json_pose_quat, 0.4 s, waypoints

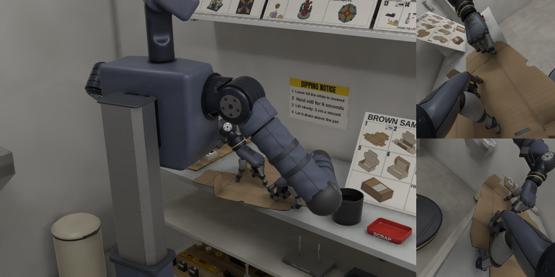R 388 -207 0, 2 8 -100, 16 98 8, 33, tips 16 13 108, 16 79 107, 6 44 74, -10 41 66, -21 39 60. L 477 -44 12, 1 1 -100, -4 100 0, 73, tips 14 12 123, 15 -107 123, 6 -44 75, -10 -40 66, -22 -39 60. Base. Camera -1136 -872 878, 79 49 -36, 51 -86 -4
{"right": {"position": [0.388, -0.207, 0.000], "rotation": [0.007, 0.082, 0.996, 0.040], "gripper": 0.033, "thumb": [0.016, 0.013, 0.108], "index": [0.016, 0.079, 0.107], "middle": [0.006, 0.044, 0.074], "ring": [-0.010, 0.041, 0.066], "little": [-0.021, 0.039, 0.060]}, "left": {"position": [0.477, -0.044, 0.012], "rotation": [0.005, -0.018, 1.000, 0.003], "gripper": 0.073, "thumb": [0.014, 0.012, 0.123], "index": [0.015, -0.107, 0.123], "middle": [0.006, -0.044, 0.075], "ring": [-0.010, -0.040, 0.066], "little": [-0.022, -0.039, 0.060]}, "base": [0.000, 0.000, 0.000]}

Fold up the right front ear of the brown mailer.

{"right": {"position": [0.390, -0.199, 0.014], "rotation": [-0.005, 0.082, 0.997, -0.011], "gripper": 0.030, "thumb": [0.016, 0.016, 0.107], "middle": [0.006, 0.043, 0.074]}, "left": {"position": [0.477, -0.044, -0.001], "rotation": [0.001, -0.016, 1.000, 0.001], "gripper": 0.059, "thumb": [0.015, -0.002, 0.126], "index": [0.015, -0.110, 0.122], "little": [-0.021, -0.039, 0.060]}}
